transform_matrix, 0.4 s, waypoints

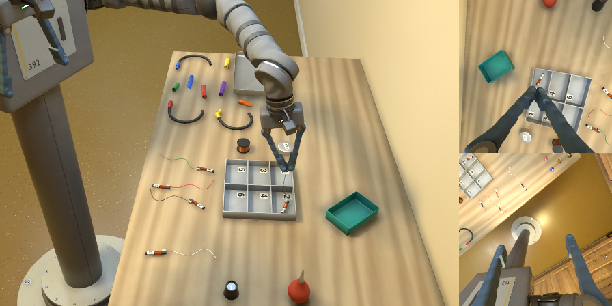R 330 -220 457, 0 0 -100, 1 -100 0, 124. L 733 130 150, 23 -4 -97, -86 -47 -19, 0. Camera 1040 -730 944, -37 67 -64, 86 50 3
right matrix: 1.000 0.009 -0.002 0.330 0.009 -1.000 0.003 -0.220 -0.002 -0.003 -1.000 0.457; gripper: 0.124
left matrix: 0.449 -0.863 0.232 0.733 -0.882 -0.470 -0.038 0.130 0.142 -0.188 -0.972 0.150; gripper: 0.000

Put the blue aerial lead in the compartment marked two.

right matrix: 1.000 0.009 -0.002 0.330 0.009 -1.000 0.002 -0.220 -0.002 -0.002 -1.000 0.457
left matrix: 0.449 -0.863 0.232 0.730 -0.882 -0.469 -0.039 0.133 0.142 -0.187 -0.972 0.145
